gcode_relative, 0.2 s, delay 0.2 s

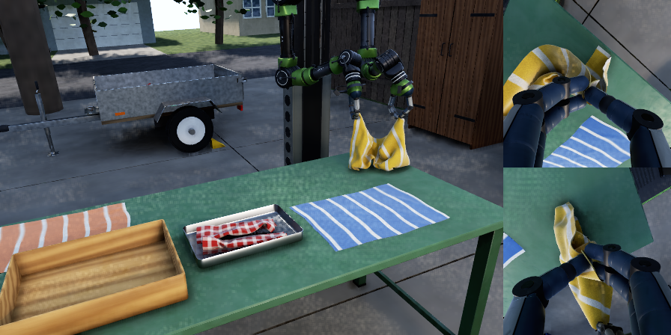R 452 -92 230, 0 14 -99, -89 45 6, 0, tips 0 -5 142, 12 6 145, -12 7 145. L 519 81 222, 0 0 -100, 84 54 0, 0, tips 0 6 142, 12 -7 144, -12 -7 144. Base. Camera 1743 -1084 673, -86 33 -39, 38 92 -5

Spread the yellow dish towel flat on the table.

T1 G91 G1 X2.1 Y-7.6 Z6.6 A-0.3 B-1.0 C0.0 S0.5
T2 G91 G1 X-0.8 Y2.2 Z6.6 A0.1 B-1.0 C0.5 S0.0
